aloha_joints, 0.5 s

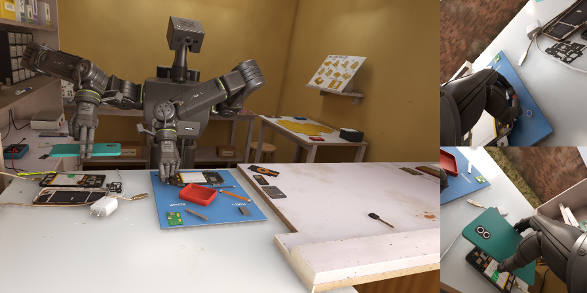R joints 135 58 -124 117 80 -62 50, 518 -239 103, 2 -8 -100, 99 14 1, 72, tips 12 -2 105, 20 82 105, 6 83 105, -9 36 47, -19 35 43. L joints 120 5 -119 104 76 -67 110, 500 -43 8, 0 0 -100, -99 -13 0, 4, tips 14 -27 91, 15 -50 92, 5 -38 53, -8 -36 47, -18 -35 42. Torso joints 667. Base. Camera 1260 -37 375, -93 19 -31, 16 98 12
[2.090, 0.095, -2.081, 1.811, 1.321, -1.176, 1.913, 0.05, 0.014, -0.027, 0.091, 0.015, -0.050, 0.092, 0.005, -0.038, 0.053, -0.008, -0.036, 0.047, -0.018, -0.035, 0.042, 2.348, 1.014, -2.166, 2.034, 1.404, -1.082, 0.876, 0.89, 0.012, -0.002, 0.105, 0.020, 0.082, 0.105, 0.006, 0.083, 0.105, -0.009, 0.036, 0.047, -0.019, 0.035, 0.043, 0.667, 0.000, 0.000, 0.000]

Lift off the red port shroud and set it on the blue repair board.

[2.090, 0.095, -2.081, 1.812, 1.321, -1.176, 1.914, 0.13, 0.014, -0.023, 0.091, 0.014, -0.055, 0.092, 0.005, -0.037, 0.057, -0.008, -0.033, 0.049, -0.017, -0.033, 0.044, 2.349, 1.014, -2.166, 2.034, 1.404, -1.082, 0.876, 0.71, 0.015, 0.033, 0.103, 0.019, 0.065, 0.106, 0.005, 0.066, 0.105, -0.009, 0.036, 0.046, -0.018, 0.035, 0.043, 0.667, 0.000, 0.000, 0.000]
